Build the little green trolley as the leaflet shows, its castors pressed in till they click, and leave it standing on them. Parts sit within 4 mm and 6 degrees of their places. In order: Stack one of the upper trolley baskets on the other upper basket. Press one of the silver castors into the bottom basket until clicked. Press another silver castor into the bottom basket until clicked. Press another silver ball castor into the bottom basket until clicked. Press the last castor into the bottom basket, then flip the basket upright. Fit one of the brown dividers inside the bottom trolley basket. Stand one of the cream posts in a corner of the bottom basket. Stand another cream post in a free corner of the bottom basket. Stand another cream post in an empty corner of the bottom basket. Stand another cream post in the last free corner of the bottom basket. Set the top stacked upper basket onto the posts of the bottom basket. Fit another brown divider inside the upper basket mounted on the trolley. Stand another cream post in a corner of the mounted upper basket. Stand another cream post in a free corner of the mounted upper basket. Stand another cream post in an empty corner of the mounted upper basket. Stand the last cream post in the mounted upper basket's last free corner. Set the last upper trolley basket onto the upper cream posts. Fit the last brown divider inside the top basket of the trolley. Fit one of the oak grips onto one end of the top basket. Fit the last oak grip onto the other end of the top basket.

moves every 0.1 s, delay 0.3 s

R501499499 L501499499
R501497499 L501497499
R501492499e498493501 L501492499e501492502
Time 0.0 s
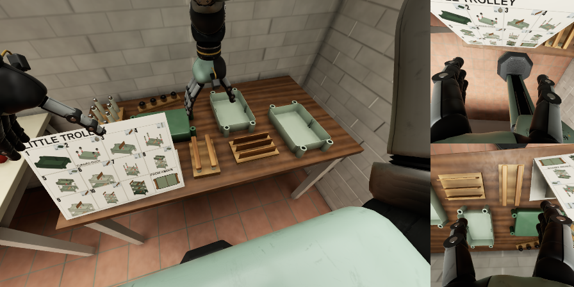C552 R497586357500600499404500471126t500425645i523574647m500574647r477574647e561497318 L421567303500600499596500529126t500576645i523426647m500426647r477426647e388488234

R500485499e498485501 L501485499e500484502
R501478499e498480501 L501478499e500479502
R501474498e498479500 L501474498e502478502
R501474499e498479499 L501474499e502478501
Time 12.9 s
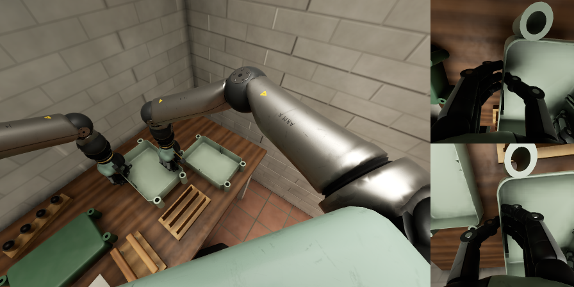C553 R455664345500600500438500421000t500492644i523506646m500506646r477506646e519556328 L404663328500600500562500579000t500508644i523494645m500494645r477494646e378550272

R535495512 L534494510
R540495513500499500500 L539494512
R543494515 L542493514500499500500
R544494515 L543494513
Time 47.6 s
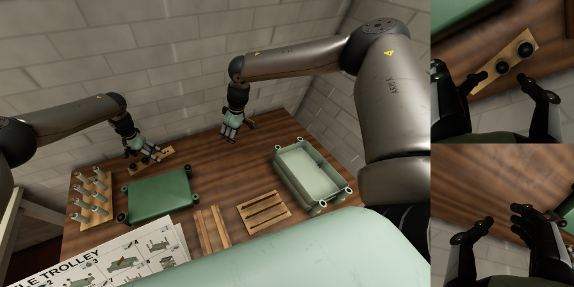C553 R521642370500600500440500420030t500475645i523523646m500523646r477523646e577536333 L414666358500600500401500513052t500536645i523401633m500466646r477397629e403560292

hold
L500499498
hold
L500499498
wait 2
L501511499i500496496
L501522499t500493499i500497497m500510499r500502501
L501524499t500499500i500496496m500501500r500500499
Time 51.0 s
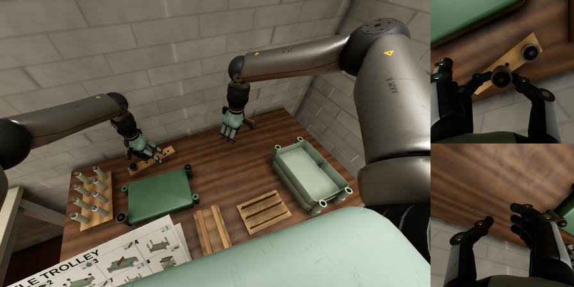C552 R521642370500600500440500420030t500475645i523523646m500523646r477523646e577536333 L423660352500600501400500509030t500524644i523414641m500476646r477413641e398555290

L545495469500494500500
L546495469500494499500i500503501r500501500
L545494469500494499500e512499507
L546494469500495500500e519492511
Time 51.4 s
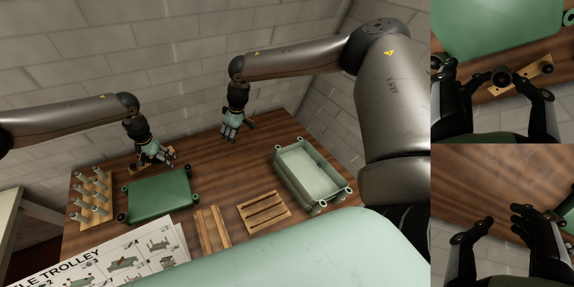C553 R521642370500600500440500420030t500475645i523523646m500523646r477523646e577536333 L440657341499600500400499501030t500524644i523419644m500476646r477416643e398555289

L544494470500495500500i500502501r500502501e521494512
Re499503500 L546494469499494499500r500504502e525493513
Re498501501 L543494472499494499500e528490513
L540497473500495500500e528497512
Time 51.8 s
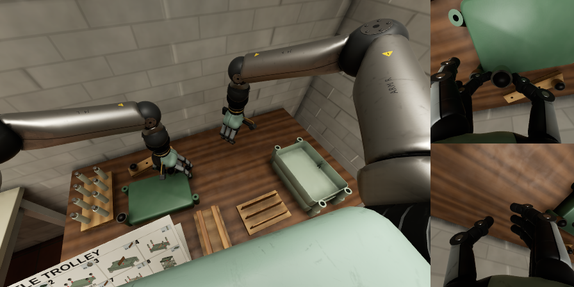C552 R521642370500600500440500420030t500475645i523523646m500523646r477523646e577537333 L460655328499600501400499493030t500524644i523421644m500476646r477416643e405553293

L529506479500496500500e522506508
L515514488e514513505
L505511494
hold
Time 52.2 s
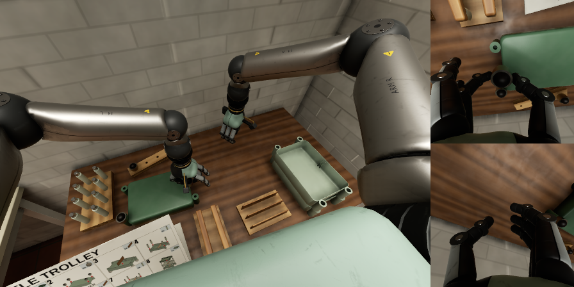C552 R521642370500600500440500420030t500475645i523523646m500523646r477523646e577537333 L479654317499600501401499485030t500524644i523422645m500476646r477420644e416552298

hold
hold
L499506494500500498500
L498514490
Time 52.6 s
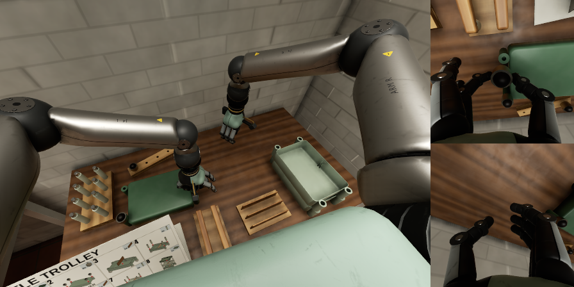C553 R521642370500600500440500420030t500475645i523523646m500523646r477523646e577537333 L481658315499600500401499484030t500524644i523422645m500476646r477420644e417555298

L497516491500500498500
L498515494
L499512498
L500509499
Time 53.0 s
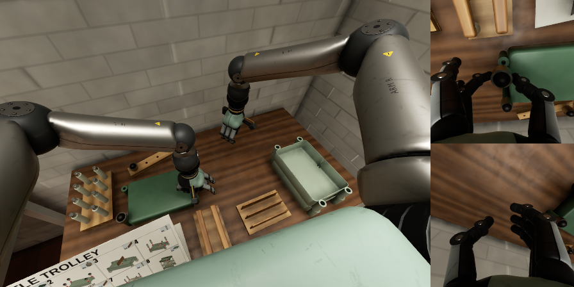C552 R521642370500600500440500420030t500475645i523523646m500523646r477523646e577537333 L481663312502600500401502484030t500524644i523422645m500476646r477420644e415559298

L500505499
hold
hold
hold
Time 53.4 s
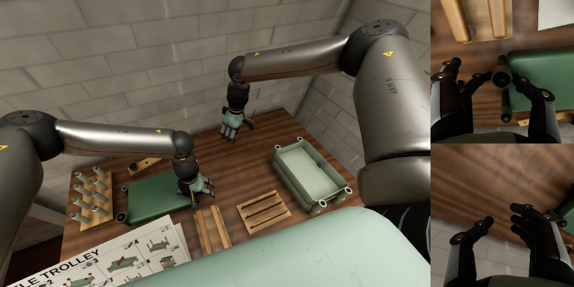C552 R521642370500600500440500420030t500475645i523523646m500523646r477523646e577537333 L481667312502600500401502484030t500524644i523422645m500476646r477420644e415562297

L499501499
L499504499
L500506499
L500507499
L500509499
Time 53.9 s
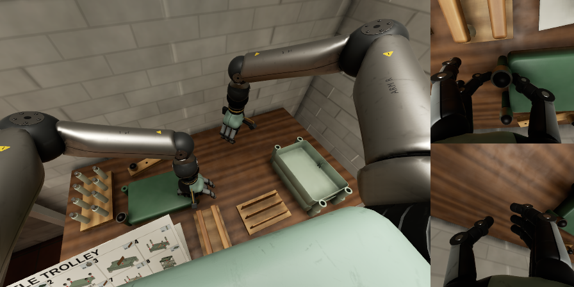C552 R521642370500600500440500420030t500475645i523523646m500523646r477523646e577537333 L480668312502600500401502484030t500524644i523422645m500476646r477420644e415562297

L500512499
L500515499
L500516499
L500516499m500557457r500502500
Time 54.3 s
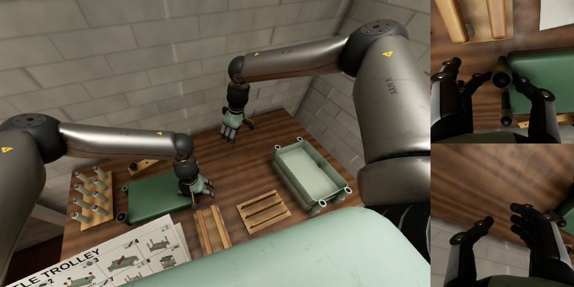C552 R521642371500600500440500420030t500475645i523523646m500523646r477523646e577537334 L481669312502600500401502484030t500523643i523422645m500476645r477420644e415563298

hold
hold
L499509499
L499503499500499500500
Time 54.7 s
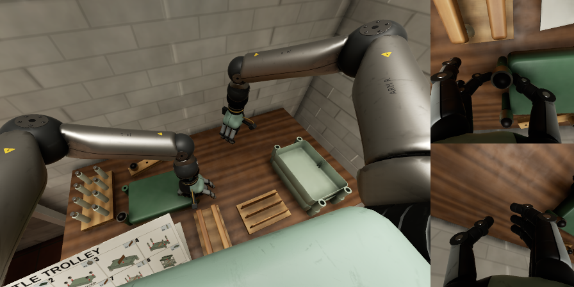C552 R520642371500600500440500420030t500475645i523523646m500523646r477523646e576537335 L481669313502600500401502484030t500524643i523422645m500477644r477422645e415564298

L499498499
L499494499e501494501
L499491499
L500489498
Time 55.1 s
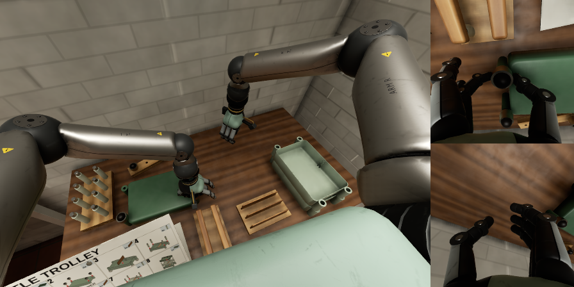C552 R521642370500600500440500420030t500475645i523523646m500523646r477523646e576537334 L481669312502600500401502483030t500525643i523422645m500477645r477422645e415563297

hold
hold
L500497499
hold
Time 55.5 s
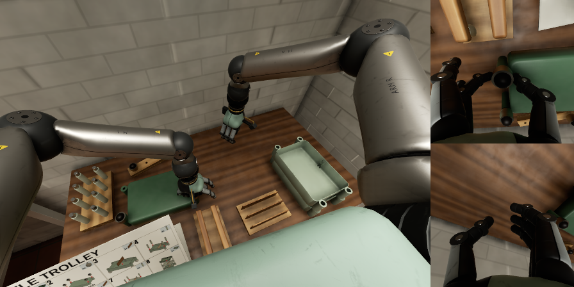C552 R521642370500600500440500420030t500475645i523523646m500523646r477523646e577537333 L481666311503600500401503484030t500525644i523422645m500478645r477422645e415561297

L500498499t500466483m500546472
L500504499t500488496m500518494
L499508499t500501500m500501500
L499506499m500501500
Lt500501500m500501500
